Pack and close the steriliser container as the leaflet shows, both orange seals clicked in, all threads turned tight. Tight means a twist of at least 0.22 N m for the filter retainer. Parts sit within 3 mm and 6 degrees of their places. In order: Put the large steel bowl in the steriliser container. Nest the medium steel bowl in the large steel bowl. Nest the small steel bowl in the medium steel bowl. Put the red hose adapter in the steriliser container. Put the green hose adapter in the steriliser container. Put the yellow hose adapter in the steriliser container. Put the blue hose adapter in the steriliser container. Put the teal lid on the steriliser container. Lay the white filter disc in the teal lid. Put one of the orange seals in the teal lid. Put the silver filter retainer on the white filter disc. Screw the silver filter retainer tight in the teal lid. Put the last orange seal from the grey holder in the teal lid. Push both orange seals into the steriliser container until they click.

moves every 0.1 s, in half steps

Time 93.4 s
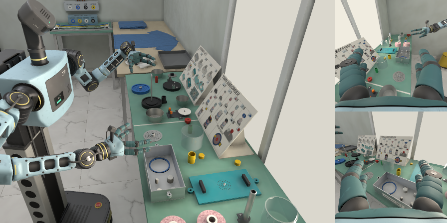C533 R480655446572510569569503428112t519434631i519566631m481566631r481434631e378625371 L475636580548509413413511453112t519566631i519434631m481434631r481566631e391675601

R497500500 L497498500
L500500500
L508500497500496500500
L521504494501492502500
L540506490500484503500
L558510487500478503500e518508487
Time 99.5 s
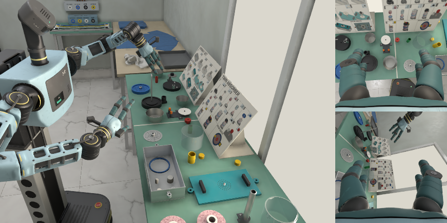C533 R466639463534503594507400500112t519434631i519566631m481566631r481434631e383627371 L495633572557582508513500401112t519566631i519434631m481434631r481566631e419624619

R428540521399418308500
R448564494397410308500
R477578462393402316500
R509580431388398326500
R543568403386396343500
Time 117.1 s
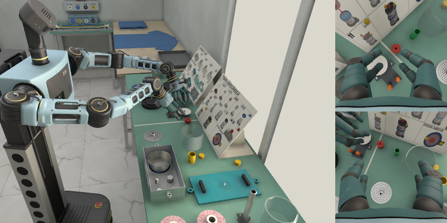C533 R518679536548582532556500417112t519435631i519565631m481565631r481435631e441636460 L534691576546584470445500416037t519526631i519473632m481474632r481527632e433641606

hold
R500498500502498499500
hold
hold
R498498497
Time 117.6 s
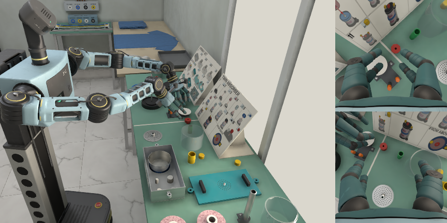C533 R519679539548581534557500418112t519435631i519565631m481565631r481435631e440635464 L534691575546584470445500416037t519526631i519473632m481474632r481527632e433641606

hold
hold
hold
R495498494 L496498495
L497498492
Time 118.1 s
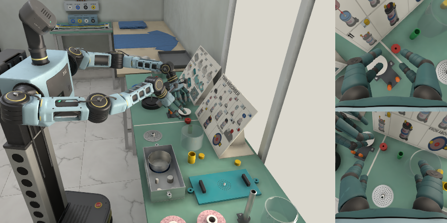C533 R519679539548581534557500418112t519435631i519565631m481565631r481435631e440635464 L534691575546584470445500416037t519526631i519473632m481474632r481527632e433641606

R495498494
hold
hold
hold
hold
B500504501
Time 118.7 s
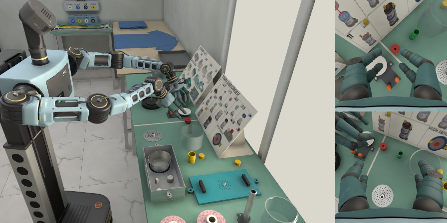C533 R519679538548581534557500418112t519435631i519565631m481565631r481435631e440635463 L534691575546584470445500416037t519526631i519473632m481474631r481527632e433641606

B501509502
B501515504
B501520506
B502525507
B502530508
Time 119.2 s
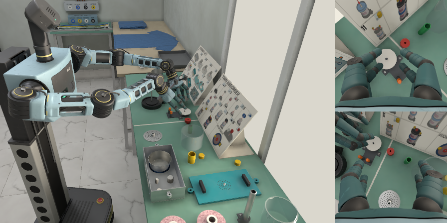C533 R520679551547581535559500419112t519435631i519565631m481565631r481435631e442635473 L534691588546584471447500415037t519526631i519473632m481474631r481527632e432641615

B502535509
B503539510
B503543512
B503547513
B503550514
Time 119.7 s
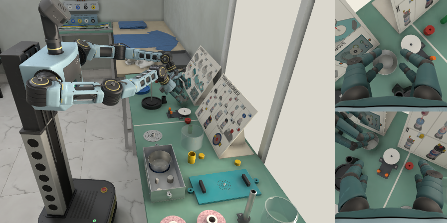C533 R521679580546581537562500422112t519435631i519565631m481565631r481435631e446635498 L533691618548584473451500413037t519526631i519473632m481474631r481527632e431641639

B504553514
B503556515
B503559516
B504561517
B504562517
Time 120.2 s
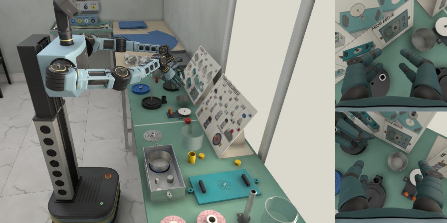C533 R520679620543581539567500426112t519435631i519565631m481565631r481435631e451635532 L530691658549584476456500410037t519526631i519473632m481474632r481527632e427641673

L499498498 B504563517
B504564517
B504564517
B504564517
B504563517
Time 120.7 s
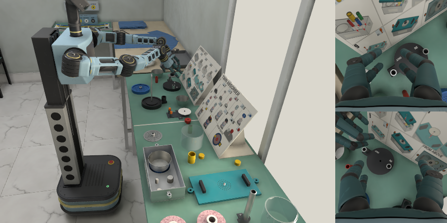C533 R517679664541581542571500430112t519435631i519565631m481565631r481435631e453635571 L524691703551584479462500408037t519526631i519473632m481474631r481527632e420641711

B504561517
B503560516
B503558516
B503555515
B504552514
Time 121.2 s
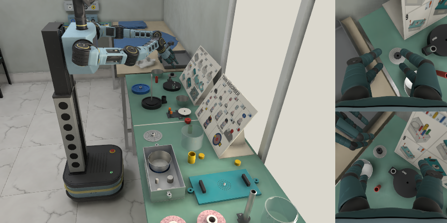C533 R511679704538581544575500434112t519435631i519565631m481565631r481435631e453635608 L516691743552584482467500405037t519526631i519473632m481474632r481527632e412641745

B503549513
B503545512
B503541511
B503537510
B502532509
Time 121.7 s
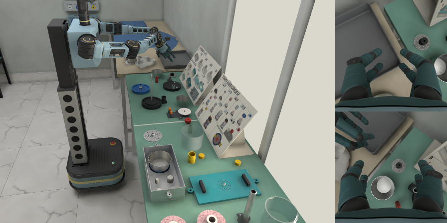C533 R506679732536581546578500438112t519435631i519565631m481565631r481435631e452635635 L509691771552584484471500404037t519526631i519473632m481474631r481527632e404641770

B502527507
B501523506
B501518505
B501512503
B501506502
